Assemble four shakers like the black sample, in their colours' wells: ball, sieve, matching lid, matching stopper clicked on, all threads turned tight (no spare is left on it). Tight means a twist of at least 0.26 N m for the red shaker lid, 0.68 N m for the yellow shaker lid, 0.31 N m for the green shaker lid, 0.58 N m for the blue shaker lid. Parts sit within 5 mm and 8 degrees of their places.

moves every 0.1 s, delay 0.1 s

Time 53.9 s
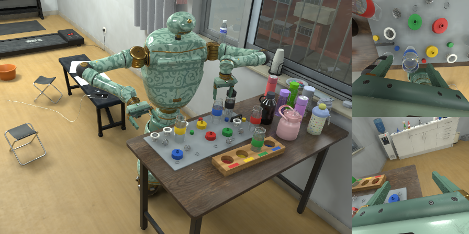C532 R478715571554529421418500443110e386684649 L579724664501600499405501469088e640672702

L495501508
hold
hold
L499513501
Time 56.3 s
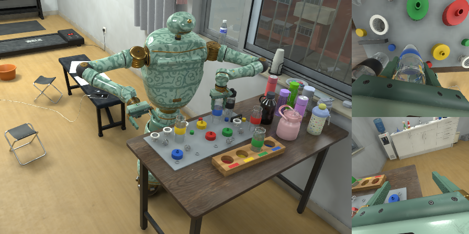C532 R478715571554529421418500443110e386684649 L577745668500600500405500469061e640685702

L501474499
L506463495
L513461488500500500500
L524469478
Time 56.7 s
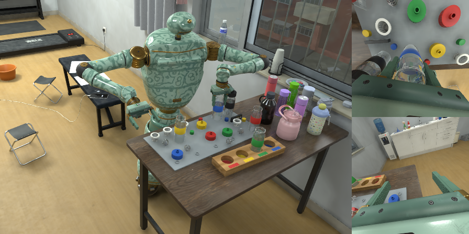C532 R478715571554529421418500443110e386684649 L578736667500600500405500469061e640679703

L533482470e503497508
L538493465
L539498464
L539500463
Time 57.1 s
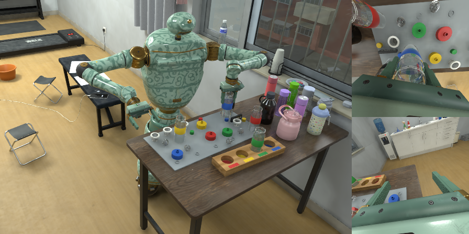C532 R478715571554529421418500443110e386684649 L590727656500600501405500469061e641676706

L539500463
L539500463
L539500463
L539500464
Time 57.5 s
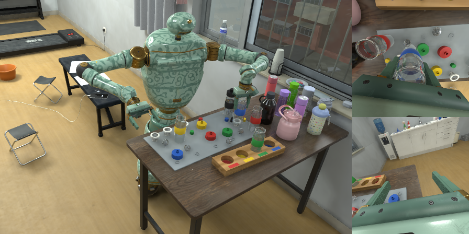C532 R478715571554529421418500443110e386684649 L609727638500600501405500469061e640678702

L539500464
L540500463
L539501463
L539500463
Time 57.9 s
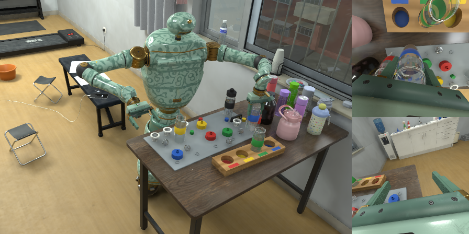C532 R478715571554529421418500443110e386684649 L623727625500600501405500469061e637679695

L538500464499500499500
L535501467
L530502471
L521507479
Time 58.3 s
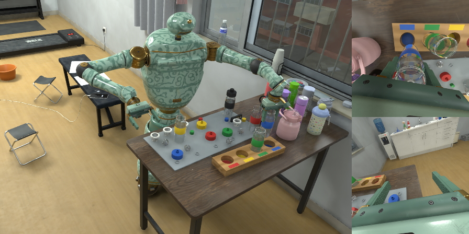C532 R478715571554529421418500443110e386684649 L641728609499600501405499469061e625679677

L511515489
L505516496
hold
L500501500500500500500
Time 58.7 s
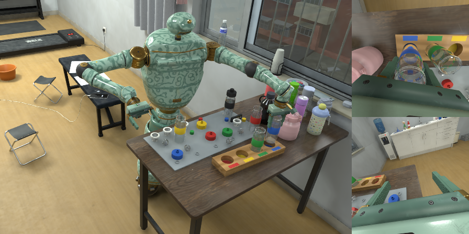C532 R478715571554529421418500443110e386684649 L646732605500600500405500469061e620680673

hold
hold
hold
L500500502
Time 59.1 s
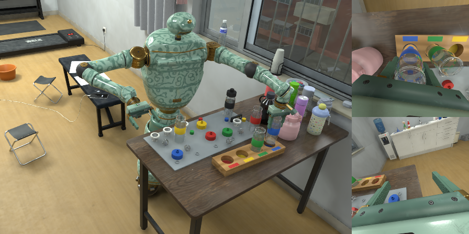C532 R478715571554529421418500443110e386684649 L646733605500600500405500469061e620680672

L499502503
L499504504
L499505503
L500505501
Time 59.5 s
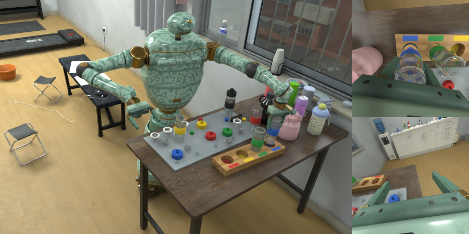C532 R478715571554529421418500443110e386684649 L645734606500600500405500469061e621681674

L500505500
L500504500
L500505500
L500505500
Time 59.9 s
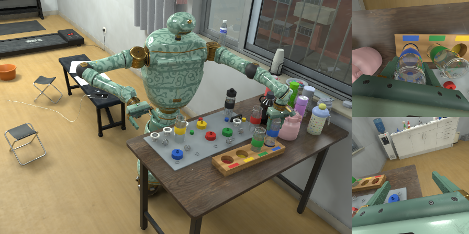C532 R478715571554529421418500443110e386684649 L645736606500600500405500469061e621682674

L499505501
L499505501
L500505501
L500505500
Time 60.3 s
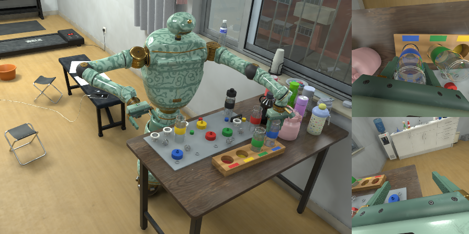C532 R478715571554529421418500443110e386684649 L645739606500600500405500469061e621683674

L500504500
L500504500
L500505501
L500505501
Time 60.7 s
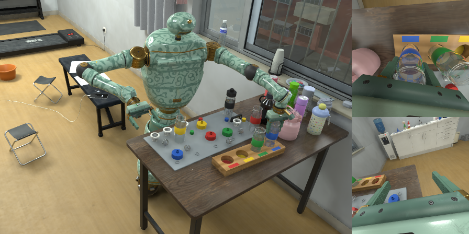C532 R478715571554529421418500443110e386684649 L645741606500600500405500469061e621684674

L500505501
L500505500
L500505500
L500505500
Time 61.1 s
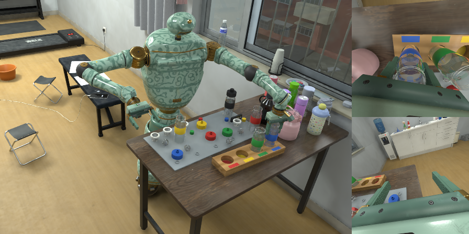C532 R478715571554529421418500443110e386684649 L645744606500600500405500469061e620686674

L500505501
L500504501
L500499501
hold
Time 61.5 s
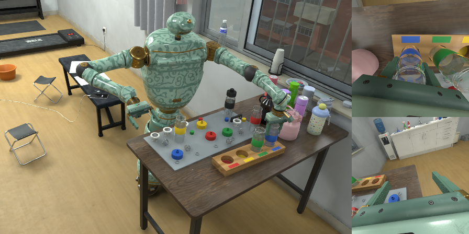C532 R478715571554529421418500443110e386684649 L645745606501600500405501469061e620686673

hold
hold
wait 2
L500499500500500500523
hold
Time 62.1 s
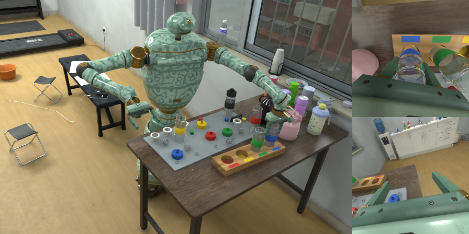C532 R478715571554529421418500443110e386684649 L645745606500600500405500469061e620686673

hold
hold
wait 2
L500486501
L500472501
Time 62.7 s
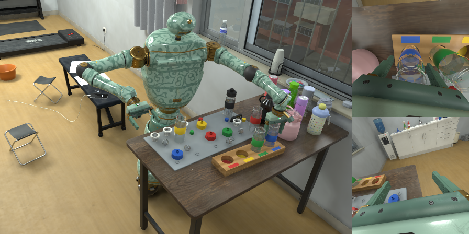C532 R478715571554529421418500443110e386684649 L645745606500600500405500469084e620686673

L499458501
L498455502
L497460505
L497471507
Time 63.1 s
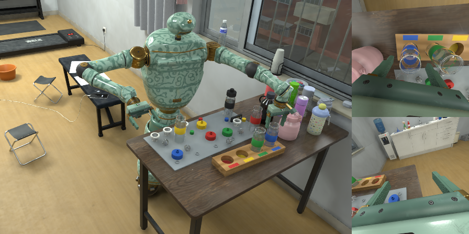C532 R478715571554529421418500443110e386684649 L645730606500600500405500469084e622680674

L498484506
hold
hold
hold
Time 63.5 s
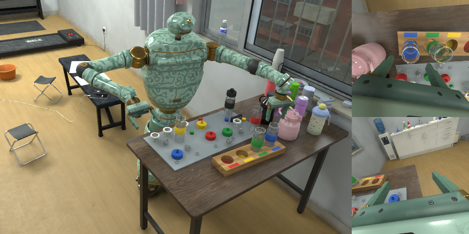C532 R478715571554529421418500443110e386684649 L644722608500600500405500469084e624677677

B500499499
B501495493
B502488480
B502478465
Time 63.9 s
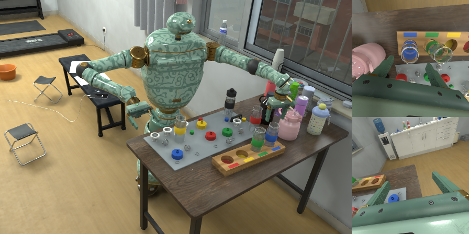C532 R475714571553529421417500444110e382684651 L642722605500600500404500471084e620677672

B503469452
B503462440
B503457432
B503453426
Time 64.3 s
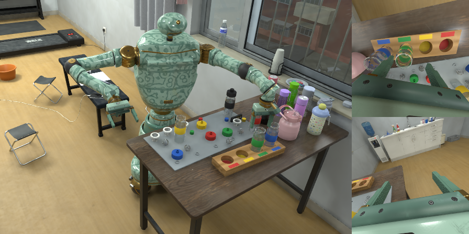C532 R444715571543529415411500455110e364684661 L614722584500600500402500483084e604677655

B504450423
B504452425
B503454428
B503459436
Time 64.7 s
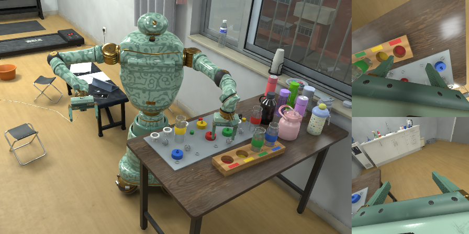C532 R386715581521529407403500478110e328684691 L554722553500600500400500507084e557677622

B503465445
B503473458
B502482472
B501491487
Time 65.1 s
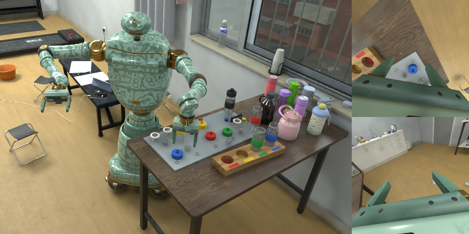C532 R355715593509529405400500491110e315684707 L518722543501600500402501520084e535677613

hold
hold
hold
hold
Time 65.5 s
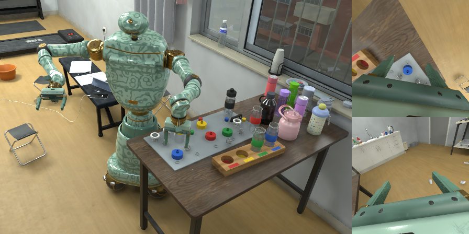C532 R351715596506529405400500494110e312684710 L513722542500600500403500523084e530677611

hold
hold
L510500509500500500504
L521500518
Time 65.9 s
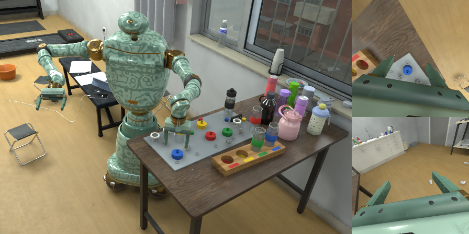C532 R351715596506529405400500494110e312684710 L512722542500600500403500523084e530677611

L532500527500499500500
L538500533
L542500536500499500500
L543500537
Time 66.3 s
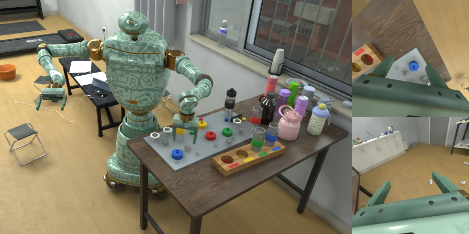C532 R351715596506529405400500493110e312684710 L524723552501600499402501522084e548679619

L543501538501498501500
L543501538
L543500538
L543500538501499500500
